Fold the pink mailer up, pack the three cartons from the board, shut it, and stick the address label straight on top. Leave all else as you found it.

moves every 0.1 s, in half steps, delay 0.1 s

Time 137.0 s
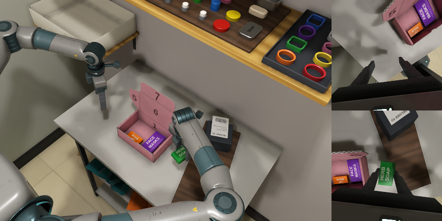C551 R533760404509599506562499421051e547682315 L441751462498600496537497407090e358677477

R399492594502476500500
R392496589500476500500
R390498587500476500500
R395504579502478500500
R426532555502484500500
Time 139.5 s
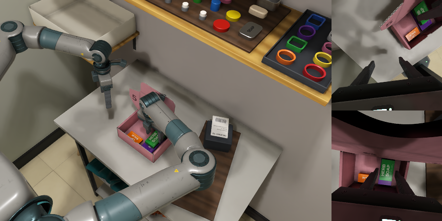C551 R503770429508599509579499438060e535688347 L449747463497600496534498406090e367676475

R522408471491464505500 L593466502502510498500
R547424466489458507500 L564476500
R567436462489456507500 L533486498
R578448460489454505500 L508494499
R582450460489454505500
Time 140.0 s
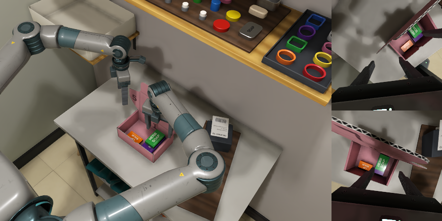C551 R510752423503600505592499461089e538678341 L466742463497600497529498404090e383672471

R582452458489454505500
R581454468489458505500 L503500504
R577468512494470503500 L533500528
R561486560 L564502549
R524498582 L578502534
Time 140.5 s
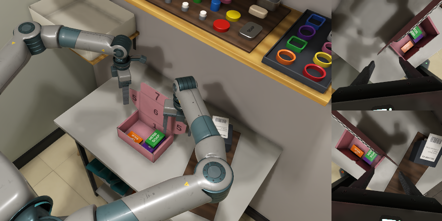C551 R528742417498600498600502492089e541675334 L468742464498600498529498404090e384672470

R485502571498500498471 L568502503500500500470
R465498540 L543498477
R464496513502502496460e487492525 L518494470502498498462
R475494491502514498486e500496498 L495494473502486498500
R480496481500528498479e503494490 L483496478502474500480
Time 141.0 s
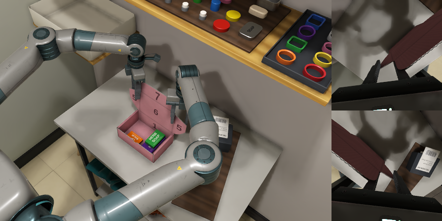C551 R528742429498600497600502494047e535675346 L481742466497600497529498404047e397674465

R480498479500538500500 L482498480500462500500
R476500483498544500490 L487498474500456500485
R471500488498548500490 L494498471500452502500e506492497
R471500494498550498491 L500498472502450502493
R471498502498550498491 L508498473502450502494
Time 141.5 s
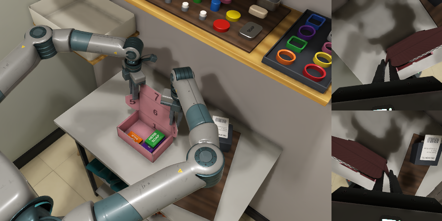C551 R523742426498600497595501468017e536673343 L479742461498600498552499415013e394673466

R479498503498548498495 L507500481500452502500
R485498504498534500500 L506498487500468502495
hold
L498498498500494500500
R496498499 L498498498
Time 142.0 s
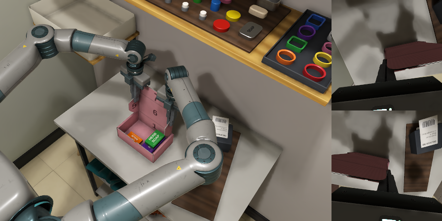C551 R519742427498600497582499442002e535672345 L480742457497600497574500433002e397671464

hold
hold
hold
R491502493509508493500 L493502491509494493500
R484504486518514486500 L490506483518486484500
R479508479527520481500 L485508476525482479500
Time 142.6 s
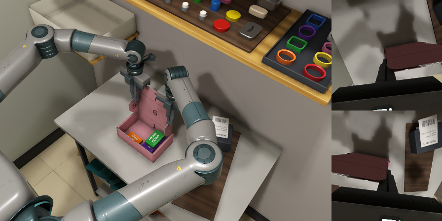C551 R519742427499600498581499441002e536672344 L480742457498600498575500434002e396671465

R477510477529520480500 L483510474527480477500
R477514475531514478500 L481514473530486474500
R477518473534508474500 L480518471532492472500
R476522471536502472500 L478522471536498472500
R476526471536500472500 L475524473536500472500
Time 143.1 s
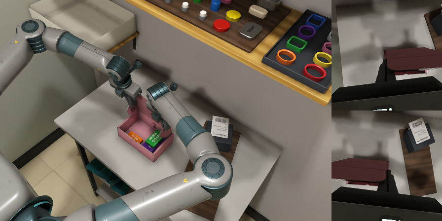C551 R515744422517597520574501432002e541672333 L477744452516597520582498443002e387668468

R477528473536500472500 L477528473536500472500
R479530475536500472500 L479528475536498472500
R481532475536500470500 L481530477536498472500
R483534478536500470500 L482532480536500472500
R484536480536502470500 L484534482536500472500
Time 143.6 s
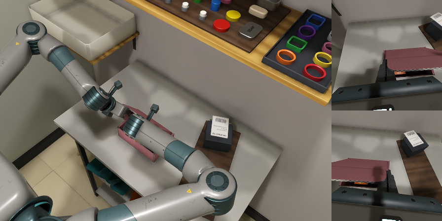C551 R510750417537581546574504433002e544679327 L473750447537581546581496442002e387671469

R486534484534502474500 L486532484534500474518
R489524489522502483500 L490522487523498481500
R493512493511500491500 L495510491
hold
L493496495
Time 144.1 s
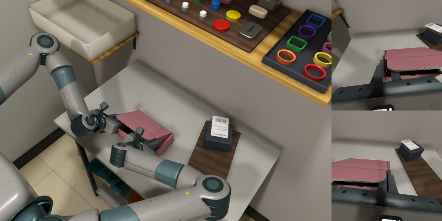C551 R508756414550561562575506434002e543693328 L471756443549562562581495441020e394682467

L471472478
L446448463
L427444470
L422452494498500502500
L437450516491500509500
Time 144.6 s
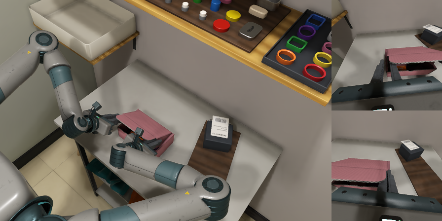C551 R508756414550561562575506434002e543693328 L464750439549562562581495441020e393679467

L458438527482502518500e408414524
L483424526473502525500
L502420518468504528500
L519434490466504528500
L533454462466504528503
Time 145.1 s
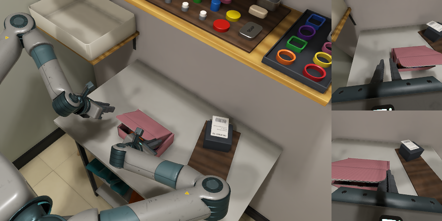C551 R508756414550561562575505434002e543693328 L455737444541575552580497441020e376662471

L541478435466504528500
L544492423468504528500
L545500417468504528500
L543504419468504528500
L540520426466502528500
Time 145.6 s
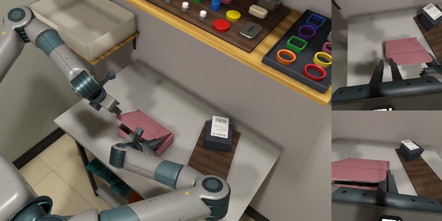C551 R508756414550561561575505434002e543693328 L464732432524592530579499439023e385655466

R498500500500500500518 L536534440468502526500
L523534461478502517500
hold
hold
R495492493498500502500
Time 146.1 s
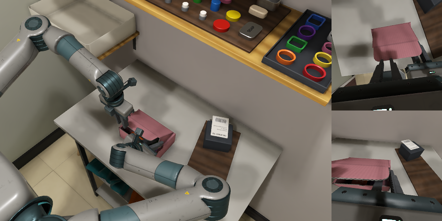C551 R508756414550561561575505434020e543693328 L471736420508599511578501438022e397660462

R480474467493500507500
R474454438487500510500e511450475 L500500500
R502452422486498514500
R546466427488496519500 L498502500500500500500
R581492468489494525500 L495514493498500502500
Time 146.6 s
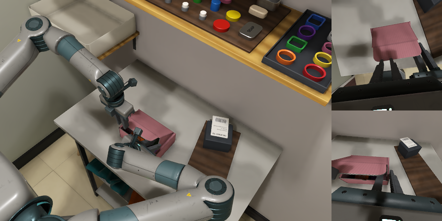C551 R506751406546567558575505434020e545687324 L471737420508599511578500438023e397661462

R593510516490490529500 L490530487495500505500
R589522560490488533500 L486540484493500505500e506524503
R585528579489488535500 L484544486493500505500
R579528589489488535500 L483546488493500505500
R575528590489490535540e494488544 L483546488493500505500
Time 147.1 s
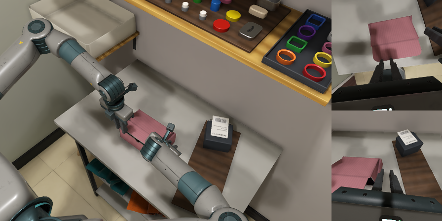C551 R524753409527580554577516438020e548681302 L469742417505600507578500438023e398664462

R562530595490490533540 L485546488493500507500
R540532598490490533540 L487546490493500507500
R496534596490488533536 L489546493493500505500
R452540589490488533500 L489546493e503528504
R421542583490488533500 L491548495498500502500
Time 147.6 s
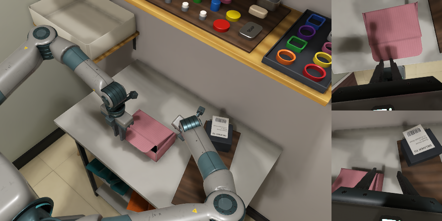C551 R536760429501588548576531442090e547681315 L467752415500600501578501437023e399672463

R409540579490488533500 L491544495
R406540575490488533500 L493546495
R406540573488488533500 L494542497
R401540564487490535500 L496540499
R399538551490490533500 L496536499
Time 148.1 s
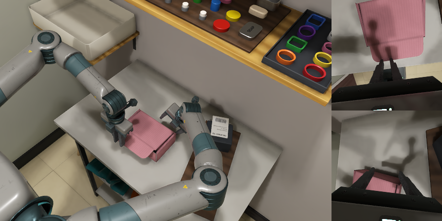C551 R518770446474588539571545446089e540691337 L466762414500600500578500437023e400677463

R419526522493494523500 L498530502
R446512497 L500524502
R475500487 L500516502
R485500488
hold
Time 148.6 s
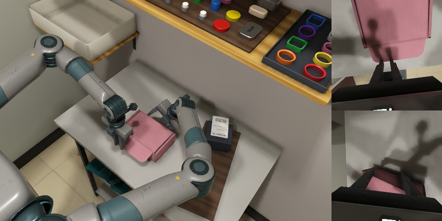C551 R504775452459585533567552447090e535699346 L466768414499600500578500437022e400681464

hold
hold
hold
R495498495 L509516511
R496500498 L514534516
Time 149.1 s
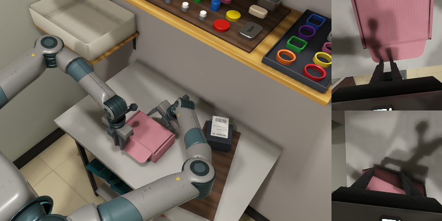C551 R504775451459585533567552447090e535699346 L466769414499600500578501437023e400682463

R498500498 L505554507
L491560489
L490544487
R498498498500500500500 L500516502
L514474518
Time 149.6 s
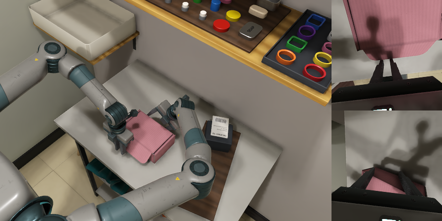C551 R504775451459585533566552447089e535700346 L466778414499600500578501437023e401688463

L519444527
L524422531
L524420531
L528436536e498460500
L528458536
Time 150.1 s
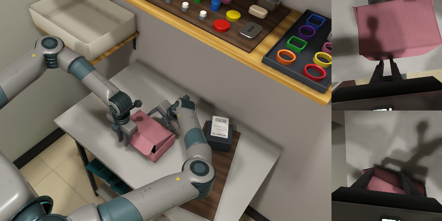C551 R504775452459585533566553446089e535700346 L470767419499600500578501437023e401682463

L526482536
R497498496 L520498529
L514510518
R499490496500498500471 L507514509
R507452495 L502512502
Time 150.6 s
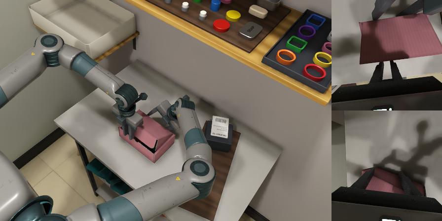C551 R504775451459585533566553446087e535699346 L475765425499600500578501437023e401680463

R520410488500500500460
R540392471500500498460e522440471 L498504500
R551402448500500498476
R531420429
R500434423
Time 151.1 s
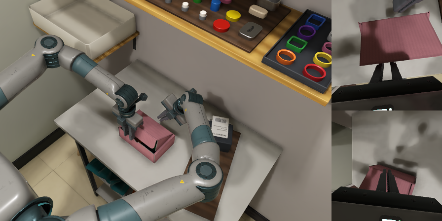C551 R510758446460585533566552447005e538691340 L475766425500600500578500437023e401681463

R474468432
R470504450
R474528466
R481534477 L498502500
R486528486 L493496495
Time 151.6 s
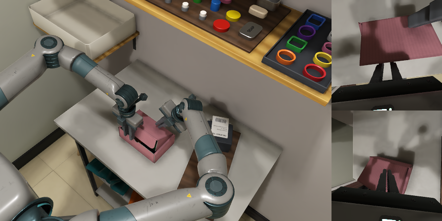C551 R507755434460585533567552447005e543687328 L475766425500600500578500437023e401681463

R489524489 L487488488
R489532489 L481482477e500484500
R489536491 L477476473
R495532495 L476468471
R495536495 L479462477
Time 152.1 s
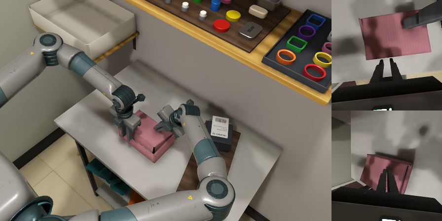C551 R505760432459585533566553447005e544689326 L472763421500600501578501437023e401679463

L486458486
R498512500 L491462491
L493476495
hold
hold
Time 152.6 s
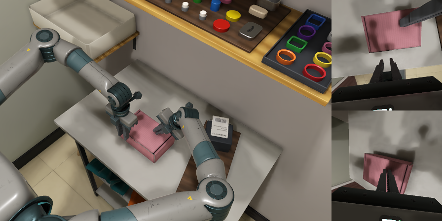C551 R505763431459585533566553447005e544691326 L470756419500600501578501437023e400674463

hold
hold
hold
L500498500
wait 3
R502476498 L498500500500464500507
R505452493498500500523 L498500500500428498500
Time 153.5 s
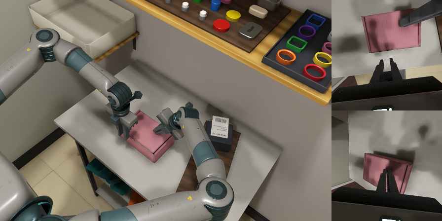C551 R505763431459585533566553447005e544691326 L470756419499600500578501438023e400674463

R512442471495500495500 L498498500500392498500e500492498
R515452449491500491500 L498496500500376498500
R517464434490500487500 L496496498500368500500
R519470430488500484500e509458463 L496498499500364500500
R519474428488500484500e507456465 L498500500500362500500
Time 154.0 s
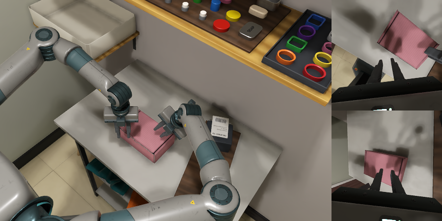C551 R508754423464589529569546444028e545684321 L470756419500600500599500515030e400672463

R519474430486500484500 L498500500500362498500
R519476428486500484500 L498502500500362498500
R519472434488500484500 L498496500502362498500e502488496
R512480451491500489500 L496498499502362500500
L496498499500364500500
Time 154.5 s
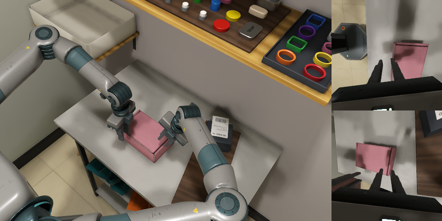C551 R513749408475594521573533440028e547676312 L470756419500600501538499593030e400670463

L496498499500364498500e502488496
L498498502500370498500
L498498500500408498500
L498498500500452500500
hold
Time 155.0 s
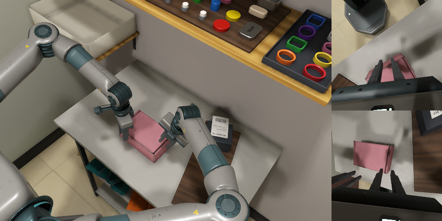C551 R513748406476595520574531440028e547674310 L470756419500600501452499588030e400667462

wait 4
R496498499
hold
R496498501
hold
hold
hold
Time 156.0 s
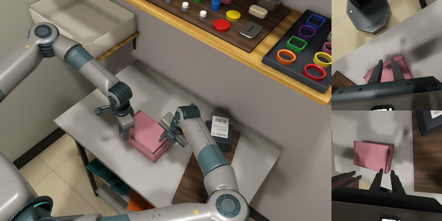C551 R513748407476595520574531440028e547674311 L470756419499600501450499587030e400667462

hold
B502493501
B507479501
B512464501
R509502493500500502500 B516453500
B518446500
